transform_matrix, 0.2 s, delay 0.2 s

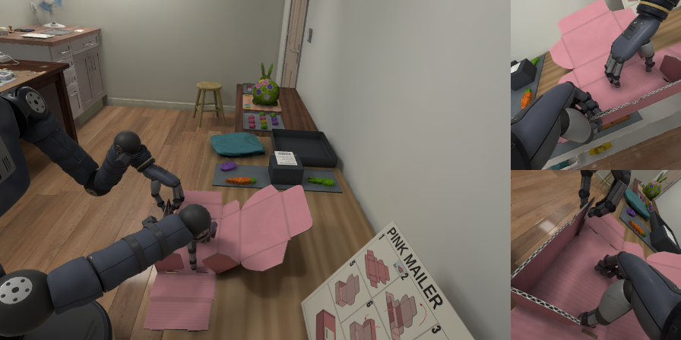R 589 -26 796, 2 1 -100, 1 100 1, 82, tips 15 -2 124, 21 96 125, 4 95 125, -13 96 122, -27 96 107. L 491 97 843, 6 -27 -96, -100 -1 -6, 4, tips 13 -40 121, 20 -59 124, 4 -59 123, -12 -59 122, -28 -61 109. Base. Camera 670 -665 1428, 8 86 -50, 100 -4 8
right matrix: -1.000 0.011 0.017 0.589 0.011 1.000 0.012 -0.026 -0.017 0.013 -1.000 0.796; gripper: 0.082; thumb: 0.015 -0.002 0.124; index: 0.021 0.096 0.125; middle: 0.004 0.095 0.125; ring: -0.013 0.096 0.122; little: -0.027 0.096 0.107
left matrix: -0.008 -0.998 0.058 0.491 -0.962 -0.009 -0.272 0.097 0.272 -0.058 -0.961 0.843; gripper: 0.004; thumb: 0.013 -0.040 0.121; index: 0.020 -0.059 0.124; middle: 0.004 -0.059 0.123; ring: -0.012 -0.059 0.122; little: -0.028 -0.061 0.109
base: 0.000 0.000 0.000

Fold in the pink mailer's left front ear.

right matrix: -1.000 0.011 -0.002 0.589 0.011 1.000 -0.020 -0.028 0.002 -0.020 -1.000 0.780; gripper: 0.090; thumb: 0.016 -0.003 0.124; middle: 0.003 0.110 0.125; little: -0.028 0.096 0.106
left matrix: -0.012 -0.999 0.048 0.500 -0.962 -0.001 -0.273 0.108 0.273 -0.050 -0.961 0.843; gripper: 0.006; thumb: 0.013 -0.040 0.122; index: 0.020 -0.061 0.123; middle: 0.004 -0.060 0.123; ring: -0.012 -0.062 0.122; little: -0.028 -0.064 0.109
base: 0.000 0.000 -0.001
